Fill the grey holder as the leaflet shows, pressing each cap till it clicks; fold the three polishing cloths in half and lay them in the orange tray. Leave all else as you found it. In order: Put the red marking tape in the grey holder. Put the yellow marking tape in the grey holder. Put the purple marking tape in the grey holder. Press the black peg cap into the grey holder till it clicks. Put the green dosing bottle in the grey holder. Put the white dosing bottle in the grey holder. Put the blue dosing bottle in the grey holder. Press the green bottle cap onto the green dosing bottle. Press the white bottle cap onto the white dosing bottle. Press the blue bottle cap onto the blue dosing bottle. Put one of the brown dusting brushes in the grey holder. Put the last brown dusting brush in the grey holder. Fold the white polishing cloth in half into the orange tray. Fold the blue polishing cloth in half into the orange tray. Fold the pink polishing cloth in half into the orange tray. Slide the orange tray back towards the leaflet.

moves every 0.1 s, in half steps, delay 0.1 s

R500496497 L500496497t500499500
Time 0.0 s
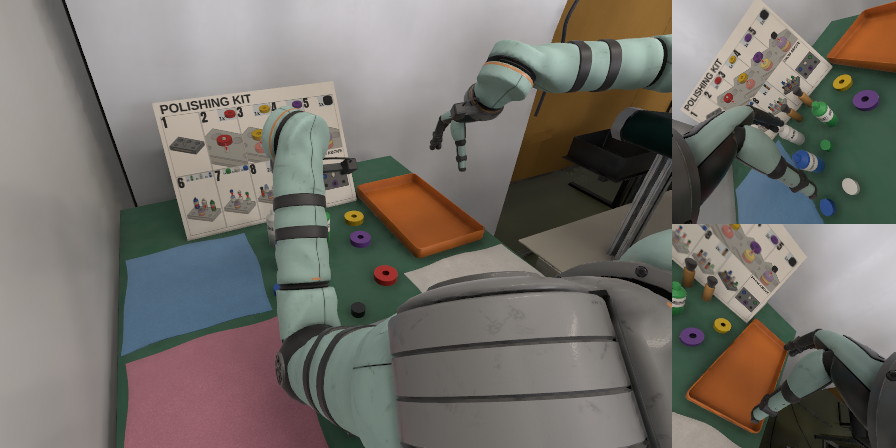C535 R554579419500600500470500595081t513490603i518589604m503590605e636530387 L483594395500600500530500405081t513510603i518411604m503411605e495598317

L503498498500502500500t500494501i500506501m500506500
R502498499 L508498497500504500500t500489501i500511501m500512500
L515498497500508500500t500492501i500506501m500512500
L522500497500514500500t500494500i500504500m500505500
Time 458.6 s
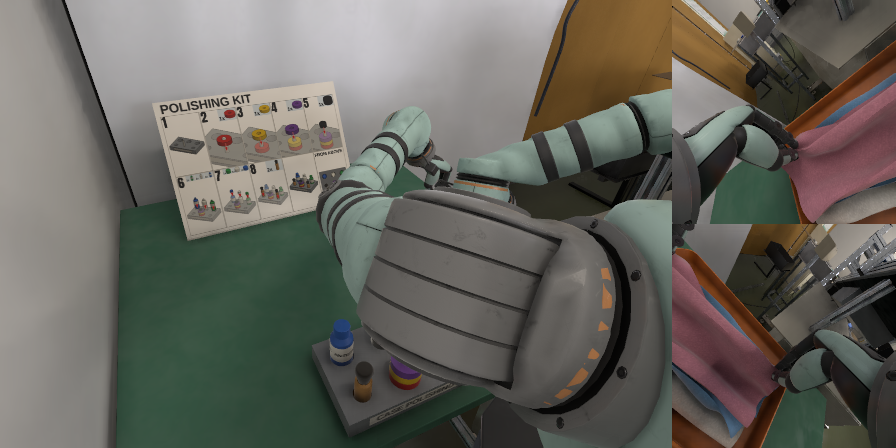C535 R576613391500600500589500546000t513535603i514546605m504544604e615533354 L556612436500600500417500444000t513469604i520459605m504458604e505572359

hold
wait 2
R503496498 L503494498
R507494500
R510490500 L504494499
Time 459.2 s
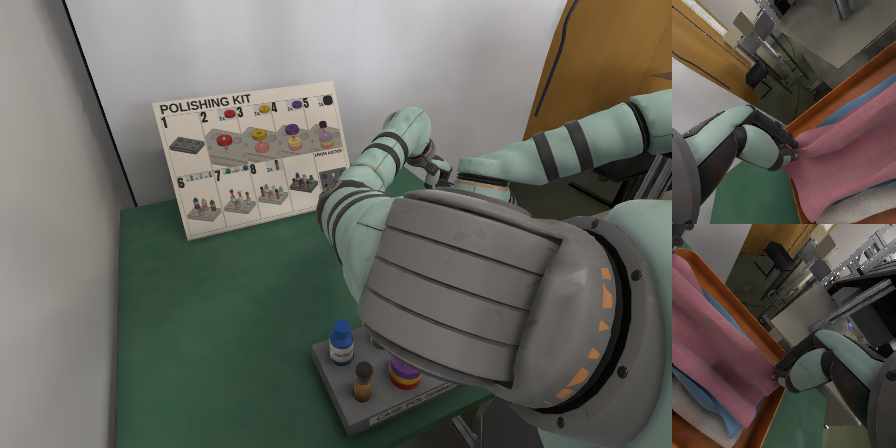C535 R576612391500600500589500546000t513535603i514546605m504544604e615533354 L556612436500600500417500444000t513469604i520459605m504458604e506571359

R511488502 L506492501
R514490502 L507492500
R518490505 L509494499
R521492505 L510494500
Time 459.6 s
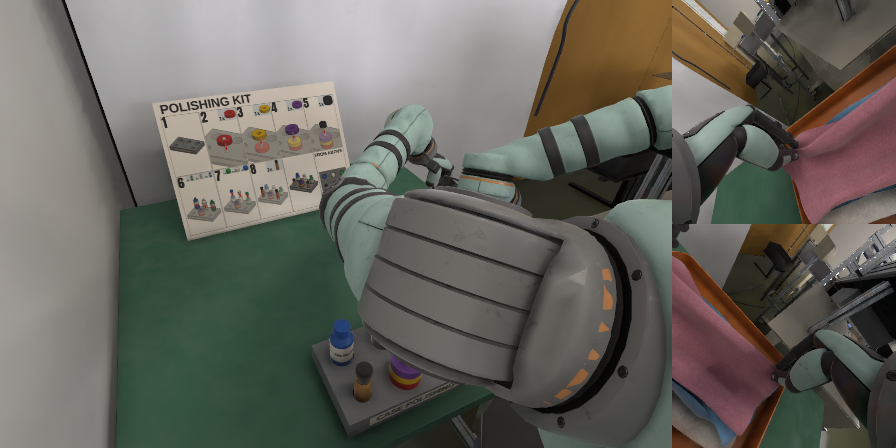C535 R579610392500600500589500546000t513535603i514546605m504544604e618531354 L557611437500600500417500444000t513469604i520459605m504458604e507571359

R521496505 L511496502
R521502505500502500500 L511500502
R518506505 L508504501
R514508502 L507506500
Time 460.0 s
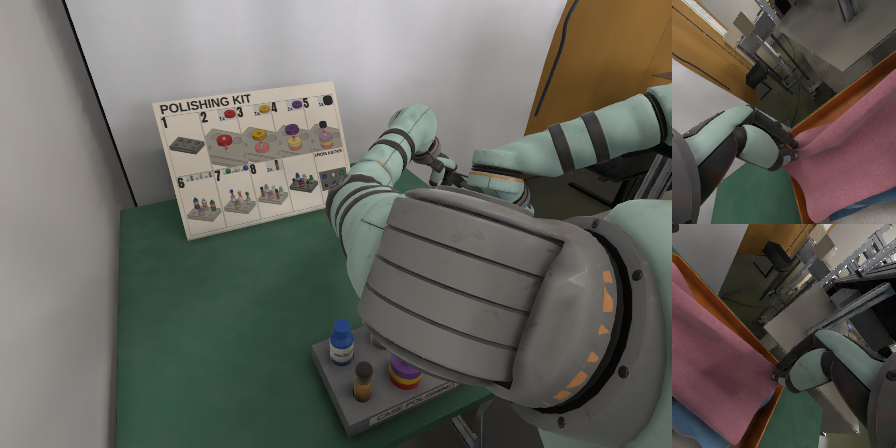C535 R583611394500600500589500545000t513535603i514546605m504544604e621532355 L560612438500600500417500444000t513469604i520459605m504458604e509570360

R510510500 L503508498
R504512499 L500506497
R500510497 L500504497
R502508496 L500504497
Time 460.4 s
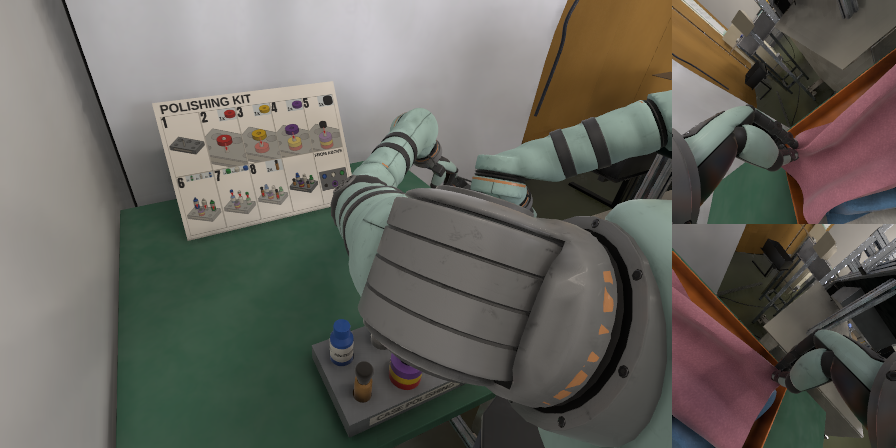C535 R584614394500600500589500545000t513535603i514546605m504544604e621534355 L560614438500600500417500444000t513469604i520459605m504458604e510571360

R502506496 L500502497
R500504497 L500500497
L502500496
R502500496
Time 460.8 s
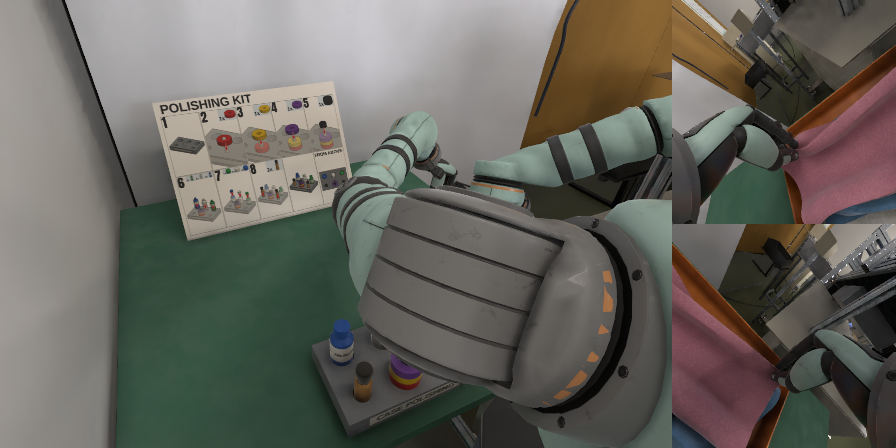C535 R583616394500600500589500545000t513535603i514546605m504544604e621535355 L560615438500600500417500444000t513469604i520459605m504458604e511571360

hold
hold
L500496497
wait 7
R500500497 L499498496
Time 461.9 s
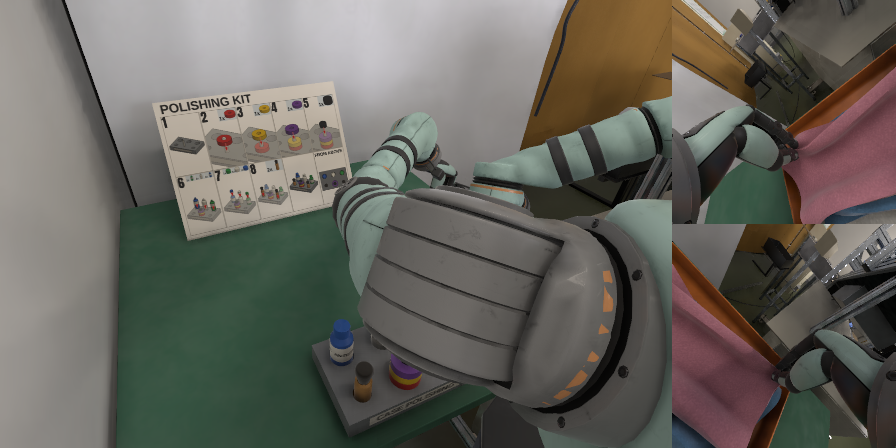C535 R584616394500600500589500545000t513535603i514546605m504544604e621535355 L560616438500600500417500444000t513469604i520459605m504458604e511571360

R499502496 L499500496
R499502496 L498502497
R497504495 L497502495
R494506495 L495504493
